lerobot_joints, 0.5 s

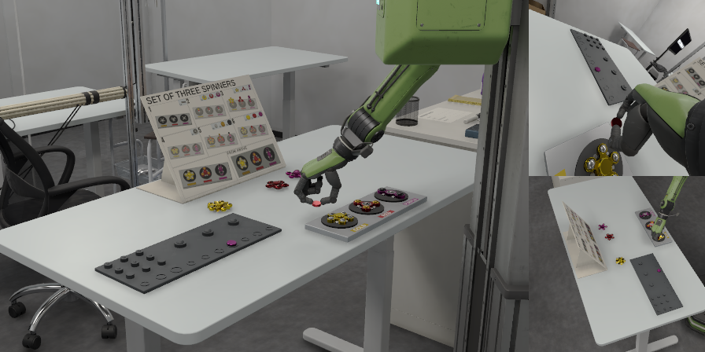R joints -49 52 82 5 54, 192 -489 63, 3 -2 -100, 100 -5 3, 7, tips 18 31 106, 18 62 108, 7 44 67, -11 42 59. Torso joints 907. Camera 283 1114 668, 2 -95 -32, -100 -2 0
{"j1.pos": -49.2, "j2.pos": 52.4, "j3.pos": 81.9, "j4.pos": 4.6, "j5.pos": 53.7, "grip.pos": 7, "thumb_x.pos": 17.5, "thumb_y.pos": 30.9, "thumb_z.pos": 106.4, "index_x.pos": 17.8, "index_y.pos": 62.2, "index_z.pos": 108.0, "middle_x.pos": 6.6, "middle_y.pos": 43.8, "middle_z.pos": 66.8, "ring_x.pos": -10.6, "ring_y.pos": 42.0, "ring_z.pos": 59.3, "t1.pos": 907.0}

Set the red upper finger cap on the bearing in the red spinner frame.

{"j1.pos": -49.9, "j2.pos": 51.1, "j3.pos": 57.6, "j4.pos": 26.5, "j5.pos": 56.9, "grip.pos": 4, "thumb_x.pos": 17.9, "thumb_y.pos": 33.2, "thumb_z.pos": 105.4, "index_x.pos": 18.0, "index_y.pos": 59.6, "index_z.pos": 106.6, "middle_x.pos": 6.6, "middle_y.pos": 43.8, "middle_z.pos": 67.4, "ring_x.pos": -10.6, "ring_y.pos": 42.0, "ring_z.pos": 59.2, "t1.pos": 907.0}
